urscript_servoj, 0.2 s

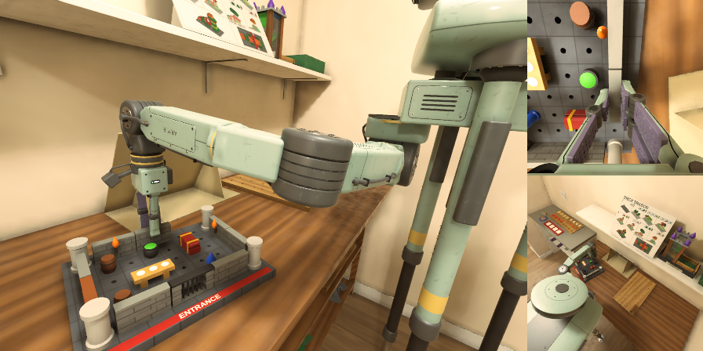R joints -78 96 85 88 85 95 -78, 694 311 68, 0 0 -100, 92 -39 0, 14. Torso joints 620. Base. Camera 254 662 355, 41 -87 -28, -90 -44 6
servoj([-1.3633, 1.6715, 1.4828, 1.5420, 1.4752, 1.6572, -1.3614])
rq_move(224)
set_torso([0.620])
set_base([0.000, 0.000, 0.0000])

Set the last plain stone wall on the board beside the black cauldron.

servoj([-1.3642, 1.6665, 1.4875, 1.5440, 1.4794, 1.6513, -1.3601])
rq_move(254)
set_base([0.000, 0.000, -0.0002])
